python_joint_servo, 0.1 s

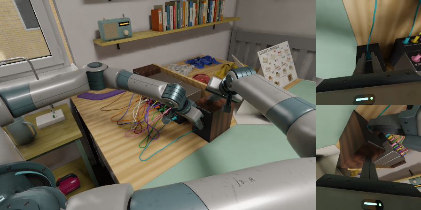R joints 92 52 -91 95 89 -44 35, 775 -227 197, 56 48 -68, -29 88 38, 0. L joints 89 -4 -96 81 56 -71 74, 696 -203 90, 54 -18 -82, 32 95 0, 22. Torso joints 670. Base. Camera 98 -420 595, 69 50 -53, 56 -83 -7
right.servo_j([1.614, 0.901, -1.586, 1.655, 1.546, -0.764, 0.612])
right.gripper.move(0.000)
left.servo_j([1.546, -0.071, -1.681, 1.415, 0.980, -1.246, 1.287])
left.gripper.move(0.022)
torso.move(0.670)
base.move(0.000, 0.000, 0.000)

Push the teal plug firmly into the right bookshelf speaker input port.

right.servo_j([1.650, 0.911, -1.587, 1.678, 1.560, -0.842, 0.630])
right.gripper.move(0.040)
left.servo_j([1.593, -0.028, -1.662, 1.528, 1.005, -1.305, 1.340])
left.gripper.move(0.040)
base.move(0.000, 0.000, 0.001)
